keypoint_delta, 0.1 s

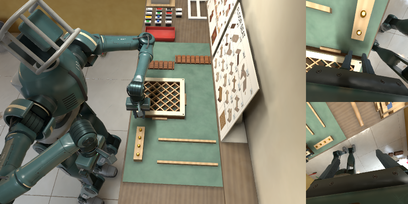R -209 869 408, 0 100 0, -30 0 -95, 110. L -91 1129 796, 1 100 1, -100 1 7, 28. Base. Camera 2057, -2 79 62, 100 2 0

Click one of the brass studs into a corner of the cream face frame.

R500500500500500500500500500 L503501462501500500501500500
